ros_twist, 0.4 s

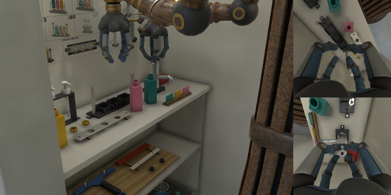R 617 -231 1028, 0 0 -100, 76 -66 0, 23, tips 0 -20 178, 21 0 177, -1 23 178, -22 0 177. L 589 47 1085, 0 0 -100, -98 -21 0, 46, tips 0 32 179, 33 0 179, 0 -33 179, -33 -1 179. Base. Camera -252 820 1354, 61 -70 -37, -75 -66 -1

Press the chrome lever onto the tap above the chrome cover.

right_twist: {linear: {x: 0.002, y: -0.002, z: 0.036}, angular: {x: 0.00, y: 0.00, z: 0.00}}
right_gripper: {position: 0.008}
right_thumb: {thumb_x: 0.000, thumb_y: 0.000, thumb_z: 0.000}
right_index: {index_x: 0.000, index_y: 0.000, index_z: 0.000}
right_middle: {middle_x: 0.000, middle_y: 0.000, middle_z: 0.000}
right_ring: {ring_x: 0.000, ring_y: 0.000, ring_z: 0.000}
left_twist: {linear: {x: 0.003, y: -0.002, z: -0.002}, angular: {x: 0.00, y: 0.00, z: 0.00}}
left_gripper: {position: 0.046}
left_thumb: {thumb_x: 0.000, thumb_y: 0.000, thumb_z: 0.000}
left_index: {index_x: 0.000, index_y: 0.000, index_z: 0.000}
left_middle: {middle_x: 0.000, middle_y: 0.000, middle_z: 0.000}
left_ring: {ring_x: 0.000, ring_y: 0.000, ring_z: 0.000}
cmd_vel: {linear: {x: 0.000, y: 0.000}, angular: {z: 0.000}}
